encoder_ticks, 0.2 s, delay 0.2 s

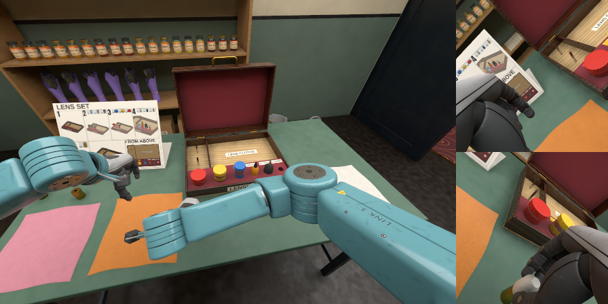R joints 71 -5 -98 98 -147 105 -65, 378 79 91, 0 0 -100, 97 -25 0, 19, tips 15 29 124, 21 63 125, 4 63 125. L joints 57 57 -55 130 43 -87 62, 450 231 202, 0 0 -100, -100 0 0, 38, tips 15 -10 124, 15 -83 125, 6 -44 74. Torso joints 373. Base. Head -5 42. Camera 130 -7 596, 74 -6 -67, -9 -100 0
2852,1988,933,3158,373,3247,1314,19,15,29,124,21,63,125,4,63,125,2701,2696,1427,3525,2542,1056,2750,38,15,-10,124,15,-83,125,6,-44,74,373,0,0,2048,1992,2526

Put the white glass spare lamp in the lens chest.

2950,2100,928,3275,448,3214,1309,3,15,36,123,21,58,123,4,60,124,2701,2696,1426,3526,2542,1055,2750,38,15,-11,124,15,-83,125,6,-44,74,373,0,0,2048,1993,2526
